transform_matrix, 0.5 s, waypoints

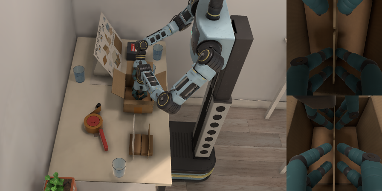R 381 -37 121, -1 69 -72, 100 1 0, 8, tips 19 -12 131, 19 12 131, -19 12 131, -19 -12 131. L 380 62 106, 8 0 -100, -100 0 -8, 2, tips 19 9 130, 19 -9 131, -19 -9 131, -19 9 131. Base. Camera 411 1319 1609, -3 -64 -77, -100 -2 6
right matrix: -0.009 1.000 -0.007 0.381 0.720 0.011 0.694 -0.037 0.694 0.001 -0.720 0.121; gripper: 0.008; thumb: 0.019 -0.012 0.131; index: 0.019 0.012 0.131; middle: -0.019 0.012 0.131; ring: -0.019 -0.012 0.131
left matrix: 0.002 -0.997 0.077 0.380 -1.000 -0.002 -0.004 0.062 0.004 -0.077 -0.997 0.106; gripper: 0.002; thumb: 0.019 0.009 0.130; index: 0.019 -0.009 0.131; middle: -0.019 -0.009 0.131; ring: -0.019 0.009 0.131
base: 0.000 0.000 0.000

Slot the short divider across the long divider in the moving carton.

right matrix: -0.016 1.000 -0.011 0.381 0.721 0.019 0.692 -0.037 0.692 0.003 -0.722 0.122; gripper: 0.000; thumb: 0.019 -0.004 0.129; index: 0.019 0.002 0.128; middle: -0.019 0.002 0.128; ring: -0.019 -0.002 0.128
left matrix: 0.010 -0.998 0.064 0.380 -1.000 -0.010 0.000 0.063 0.001 -0.064 -0.998 0.107; gripper: 0.012; thumb: 0.019 0.014 0.131; index: 0.019 -0.013 0.130; middle: -0.019 -0.014 0.130; ring: -0.019 0.013 0.131
